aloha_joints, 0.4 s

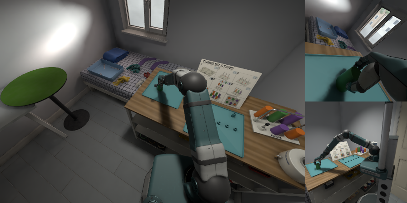R joints -20 54 80 -2 0, 740 262 67, 18 7 -98, 92 33 19, 45, tips 15 15 125, 24 76 126, 6 76 125. Torso joints 621. Base. Camera 13 188 765, 60 12 -79, 20 -98 0
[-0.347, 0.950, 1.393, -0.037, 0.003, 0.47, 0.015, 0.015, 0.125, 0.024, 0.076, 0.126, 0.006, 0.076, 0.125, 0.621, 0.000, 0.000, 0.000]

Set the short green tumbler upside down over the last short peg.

[-0.347, 0.950, 1.393, -0.036, 0.003, 0.30, 0.016, 0.027, 0.123, 0.023, 0.071, 0.125, 0.006, 0.071, 0.124, 0.621, 0.000, 0.000, 0.000]
